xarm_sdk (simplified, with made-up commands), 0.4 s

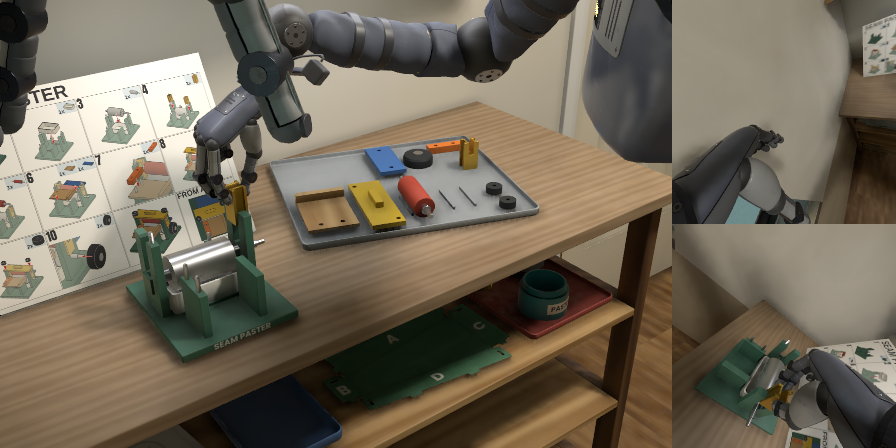R 550 -185 153, 1 1 -100, 75 66 1, 14, tips 15 32 124, 23 61 126, 6 62 125, -10 43 56, -21 41 51. L 397 464 514, 0 0 -100, -100 0 0, 96, tips 15 12 123, 21 -106 124, 4 -106 125, -13 -107 122, -28 -104 102. Base. Camera 282 738 619, 12 -87 -48, -99 -12 -4
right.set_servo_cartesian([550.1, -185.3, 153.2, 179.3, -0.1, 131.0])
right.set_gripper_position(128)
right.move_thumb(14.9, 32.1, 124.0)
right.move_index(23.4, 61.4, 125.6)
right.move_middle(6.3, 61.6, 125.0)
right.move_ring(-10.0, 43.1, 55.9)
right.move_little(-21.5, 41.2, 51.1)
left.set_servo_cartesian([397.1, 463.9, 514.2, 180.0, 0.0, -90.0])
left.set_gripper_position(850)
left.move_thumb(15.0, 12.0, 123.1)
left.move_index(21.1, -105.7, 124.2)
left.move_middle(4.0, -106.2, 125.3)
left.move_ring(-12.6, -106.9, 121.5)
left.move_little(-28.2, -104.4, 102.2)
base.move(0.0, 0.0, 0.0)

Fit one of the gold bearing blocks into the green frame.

right.set_servo_cartesian([549.9, -185.1, 143.1, 179.3, 0.0, 131.0])
right.set_gripper_position(2)
right.move_thumb(15.9, 48.1, 119.0)
right.move_index(21.9, 51.7, 122.6)
right.move_middle(5.9, 54.0, 121.9)
right.move_ring(-10.3, 42.6, 56.0)
right.move_little(-21.5, 42.2, 51.1)
left.set_servo_cartesian([396.9, 464.1, 514.2, 180.0, 0.0, -90.0])
base.move(-0.2, 0.0, 0.0)
